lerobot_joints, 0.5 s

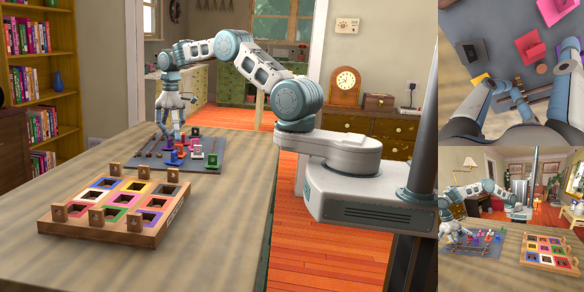R joints 15 14 53 57 -1 69 -61, 670 -290 36, 1 0 -100, 84 54 1, 0, tips 0 -10 158, 118 0 143, 0 10 157, -118 0 144. Torso joints 585. Base. Camera 230 978 396, 19 -94 -29, -98 -21 4
{"j1.pos": 15.0, "j2.pos": 14.1, "j3.pos": 53.2, "j4.pos": 57.3, "j5.pos": -1.0, "j6.pos": 69.3, "j7.pos": -60.8, "grip.pos": 0, "thumb_x.pos": 0.0, "thumb_y.pos": -9.7, "thumb_z.pos": 157.6, "index_x.pos": 118.5, "index_y.pos": 0.0, "index_z.pos": 143.0, "middle_x.pos": 0.0, "middle_y.pos": 9.7, "middle_z.pos": 156.9, "ring_x.pos": -118.0, "ring_y.pos": 0.0, "ring_z.pos": 143.6, "t1.pos": 584.9, "forward.pos": 0.0, "left.pos": 0.0, "turn_left.pos": 0.0}

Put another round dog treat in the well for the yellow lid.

{"j1.pos": 15.1, "j2.pos": 13.9, "j3.pos": 52.1, "j4.pos": 56.7, "j5.pos": -1.0, "j6.pos": 71.0, "j7.pos": -60.7, "grip.pos": 0, "thumb_x.pos": 0.0, "thumb_y.pos": -6.8, "thumb_z.pos": 156.1, "index_x.pos": 109.9, "index_y.pos": 0.0, "index_z.pos": 149.4, "middle_x.pos": 0.0, "middle_y.pos": 5.2, "middle_z.pos": 154.7, "ring_x.pos": -113.2, "ring_y.pos": 0.0, "ring_z.pos": 146.9, "t1.pos": 584.9, "forward.pos": 0.2, "left.pos": 0.0, "turn_left.pos": 0.0}
